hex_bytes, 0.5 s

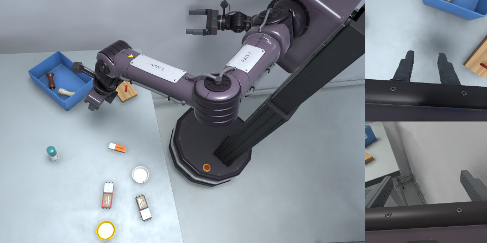R 234 883 918, -95 30 11, 13 4 99, 110. L -104 854 456, -24 97 5, 40 5 91, 38. Camera 1001, 20 88 43, 98 -22 0

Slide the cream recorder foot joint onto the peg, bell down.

800800806800800800000C9794F9D27AA5CC685A6E
